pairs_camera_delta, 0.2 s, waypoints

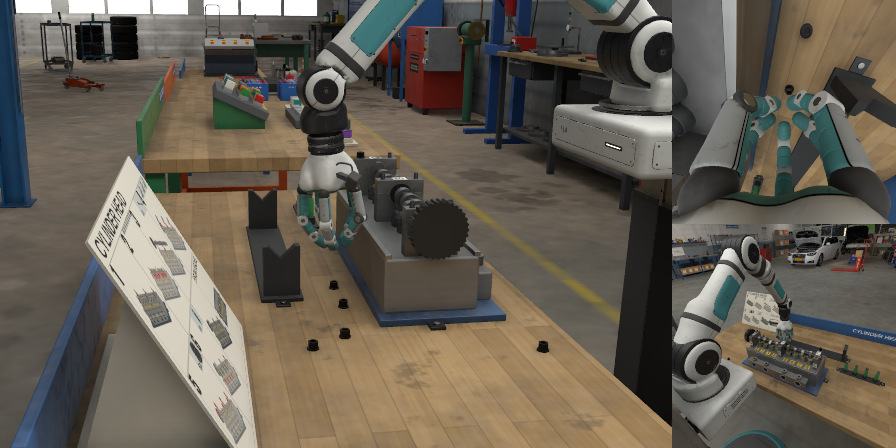R -2 24 1345, 9 96 28, -86 -7 51, 23, tips 0 -19 146, 19 -6 147, 11 15 146, -11 16 146, -18 -6 147. Base. Camera 466, 1 -96 -26

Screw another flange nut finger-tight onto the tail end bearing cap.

position x=+0 y=+22 z=+4 rotation rx=-0.3 ry=-2.2 rz=-0.9 grip=-1 thumb thumb_x=+0 thumb_y=+0 thumb_z=+0 index index_x=+0 index_y=-1 index_z=+0 middle middle_x=+0 middle_y=+0 middle_z=+0 ring ring_x=+0 ring_y=+0 ring_z=+0 little little_x=-1 little_y=+1 little_z=+0 | base forward=+0 left=+0 turn_left=+0.0
